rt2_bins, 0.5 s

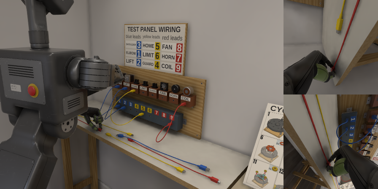R 340 -6 14, -20 -67 -71, 95 -30 1, 2, tips 15 34 124, 16 59 126, 7 43 74, -10 40 66, -21 39 59. L 476 385 13, 25 66 -70, -94 35 -1, 3, tips 15 -34 124, 16 -59 126, 6 -44 74, -10 -40 66, -21 -39 60. Base. Camera -579 -670 509, 88 40 -27, 42 -91 1

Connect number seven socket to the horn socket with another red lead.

0 122 128 156 128 128 137 255 129 135 125 130 122 124 128 128 126 128 128 126 128 128 126 130 124 157 128 128 128 255 129 119 125 129 136 125 128 128 126 128 128 126 129 128 126 128 128 128
